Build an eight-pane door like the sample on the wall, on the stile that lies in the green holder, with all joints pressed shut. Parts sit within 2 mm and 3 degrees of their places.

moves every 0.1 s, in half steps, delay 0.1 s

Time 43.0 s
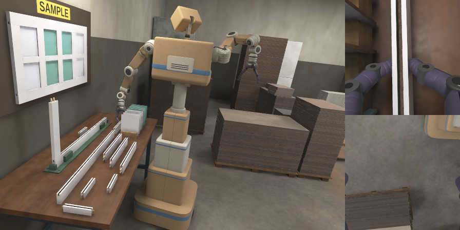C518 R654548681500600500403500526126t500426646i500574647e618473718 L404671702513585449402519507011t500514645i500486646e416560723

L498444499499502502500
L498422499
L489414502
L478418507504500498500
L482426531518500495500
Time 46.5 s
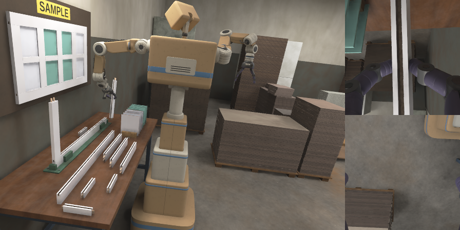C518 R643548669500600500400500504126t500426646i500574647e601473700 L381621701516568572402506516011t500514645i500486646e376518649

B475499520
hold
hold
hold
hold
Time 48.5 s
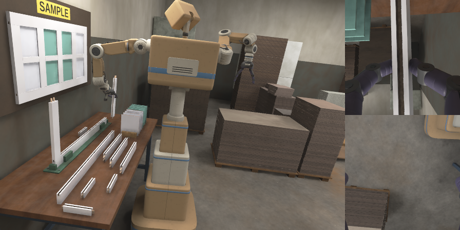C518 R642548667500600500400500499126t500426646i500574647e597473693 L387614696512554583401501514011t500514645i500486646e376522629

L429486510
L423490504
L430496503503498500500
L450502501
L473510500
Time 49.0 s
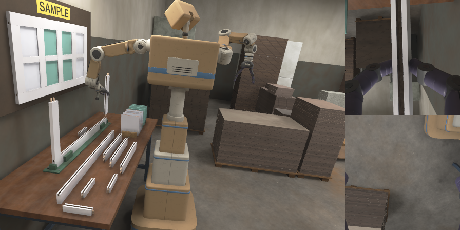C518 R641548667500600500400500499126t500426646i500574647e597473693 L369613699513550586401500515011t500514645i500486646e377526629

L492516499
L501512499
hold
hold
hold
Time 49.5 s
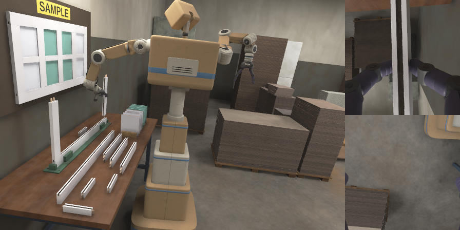C518 R642548667500600500400500499126t500426646i500574647e597473693 L367616699512550586401500514011t500514645i500486646e379531629

hold
L500502500503502500500
L500508503506502498500
hold
L503498497503500500500
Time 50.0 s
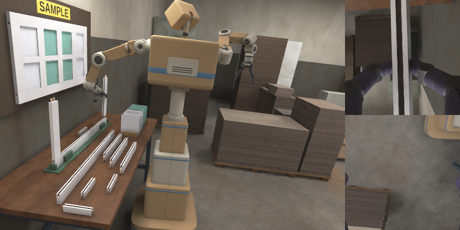C518 R642548667500600500400500499126t500426646i500574647e597473693 L367618700514548587401501515011t500514645i500486646e380535629

hold
L503496497
hold
L503500497503500500500
L503504497
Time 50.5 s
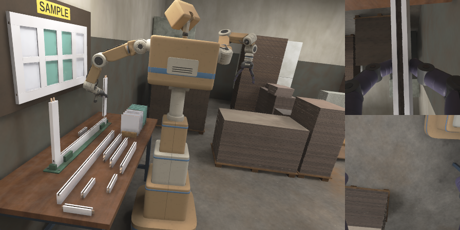C518 R642548667500600500400500499126t500426646i500574647e597473693 L366618699514547587401500515011t500514645i500486646e381536629

L503502497503500500500
hold
hold
L503498497
L503500497500502500500
L503502497
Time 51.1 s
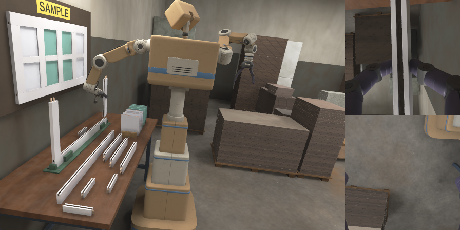C518 R642548667500600500400500499126t500426646i500574647e597473693 L367619699514546588401500515011t500514645i500486646e382539628

L500504497
L503508497
L503510497
hold
hold
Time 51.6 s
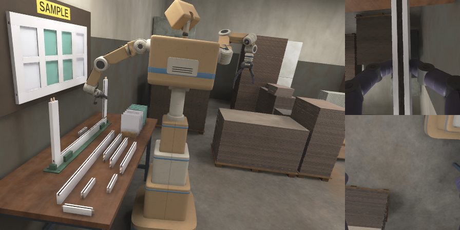C518 R642548667500600500400500499126t500426646i500574647e597473693 L367621699515546588401500516011t500514645i500486645e384542628

hold
hold
L501502499
L500506497
L502508496
L503510497
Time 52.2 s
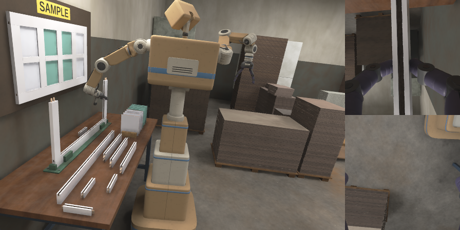C518 R642548667500600500400500499126t500426646i500574647e597473693 L367623699515546588401500516011t500514645i500486645e385544628

L501510499
L501508499501500499500
L502504496
L504504496500500500500
L503504497
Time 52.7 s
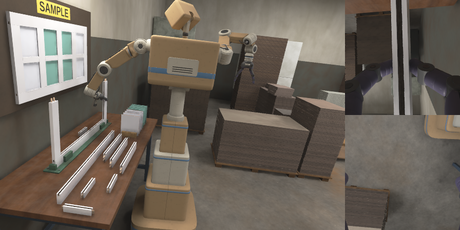C518 R642548667500600500400500499126t500426646i500574647e597473693 L366625699515545588401501517011t500514645i500486645e389550628

hold
hold
L500498497500500500500
hold
L501498499
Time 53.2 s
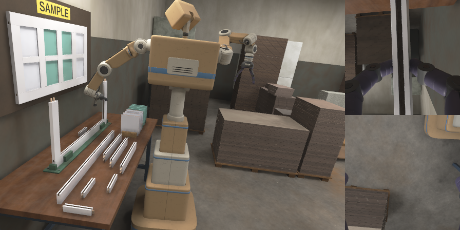C518 R642548667500600500400500499126t500426646i500574647e597473693 L366625699515545588401500517011t500514645i500486645e389550628

hold
hold
L501496499
hold
hold
hold
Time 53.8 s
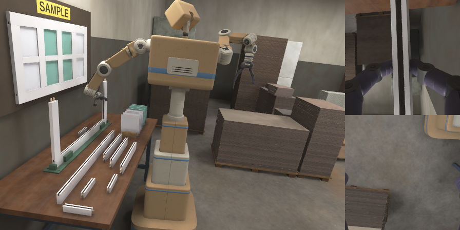C518 R642548667500600500400500499126t500426646i500574647e597473693 L366624699515545588401500517011t500514645i500486645e388549628

Lt500477488i500535479
Lt500492497i500513495
Lt500501500i500499500
Lt500503500i500497500
Lt500504500i500495500
Lt500508500i500492500
Lt500507500
Li500495501
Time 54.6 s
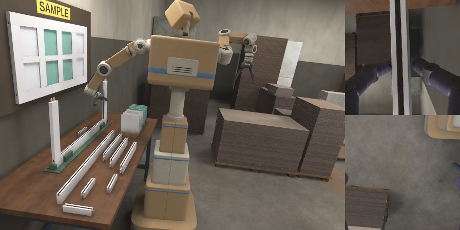C518 R642548667500600500400500499126t500426646i500574647e597473693 L366624699515545588401500517026t500521646i500479646e388549628

L503496495
L502498485
L502496469
L499488445
L499480429
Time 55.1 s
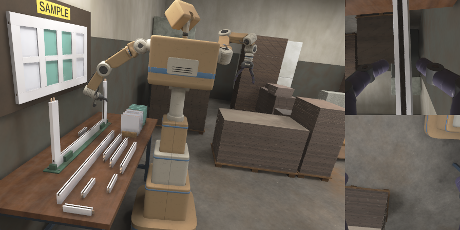C518 R642548667500600500400500499126t500426646i500574647e597473693 L366624695515545588401500517032t500524646i500476647e388549626

L511480434
L529484451500502500500
L550490469497502500500
L560494477494500500500i500501500
L537496470483498502500t500495499i500509498
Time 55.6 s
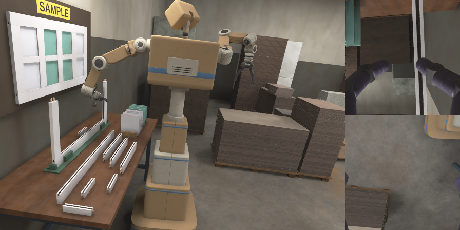C518 R642548667500600500400500499126t500426646i500574647e597473693 L373621682515547587401500517032t500524646i500476647e383541621

L503498455470498502500t500500501i500501500
L464500438456498504500t500493498i500511496
L438502424446498505500t500501501i500497501
L427500423443498508500
L433502431447496507500
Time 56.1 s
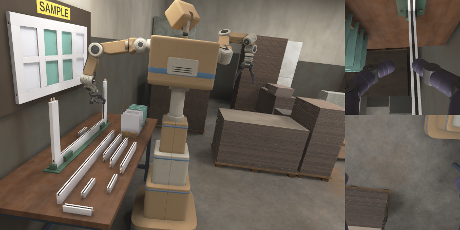C518 R641548667500600500400500499126t500426646i500574647e597473693 L367623667510573567401502513022t500521645i500482645e376521624

L451500447459496505500
L470498466473498503500
L487496482
L496496493
hold
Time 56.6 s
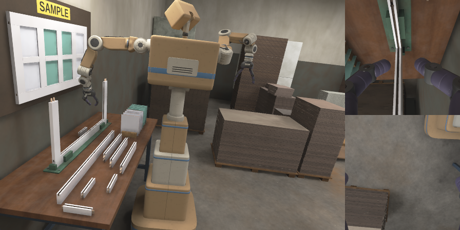C518 R642548667500600500400500499126t500426646i500574647e597473693 L357624657507588546401502511028t500523646i500478647e375510627

hold
L501498499
R503506497e499510501 L501506499e500506500
R503520497e499524501 L501518499e500520500
R503534497e499536501 L503532500500500500500e500534503
R503548497e500546503 L501544499e501546501
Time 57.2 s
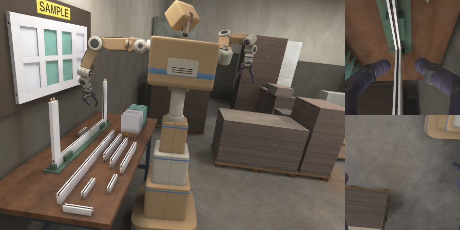C518 R642550667500600500400500499126t500426646i500574647e597475693 L357626657507588546401502511028t500523646i500478647e375512627

R503554497e501552504 L503550497e501552499
R502550496e500550503 L501548499e500550500
R503546497e499548501 L502546496e500548500
R501546499e499546501 L502544496e500548500
R501542499e499542501 L503538500e499540501
